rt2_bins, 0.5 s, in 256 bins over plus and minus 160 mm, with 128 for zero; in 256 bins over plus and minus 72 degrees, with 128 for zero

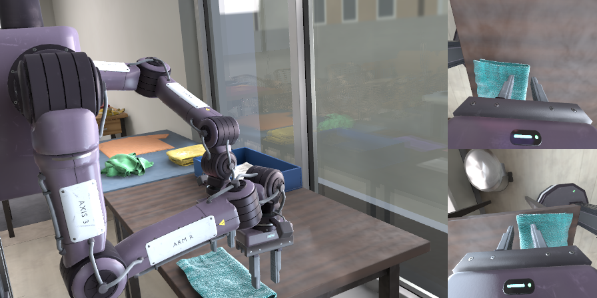R 422 -158 40, -5 0 -100, -100 0 5, 36. L 420 40 40, -5 0 -100, 100 0 -5, 36. Base. Camera 4 -894 544, 41 88 -25, 89 -45 -8

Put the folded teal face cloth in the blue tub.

0 128 129 109 128 136 129 190 128 128 109 128 137 129 190 128 128 128
